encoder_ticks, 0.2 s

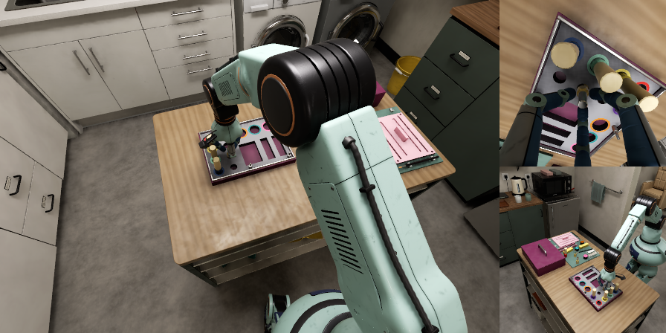R joints -35 48 80 -4 48 12, 482 343 59, 0 0 -100, 91 42 0, 24, tips 0 -21 146, 17 10 146, -17 10 146. Torso joints 313. Base. Head 7 59. Camera 37 218 700, 52 6 -85, 12 -99 0
1651,2593,2960,2006,2595,2189,24,0,-21,146,17,10,146,-17,10,146,313,0,0,2048,2129,2716

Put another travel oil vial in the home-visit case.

1651,2590,2961,2006,2596,2189,27,0,-22,146,19,11,146,-18,11,146,313,0,0,2048,2129,2716
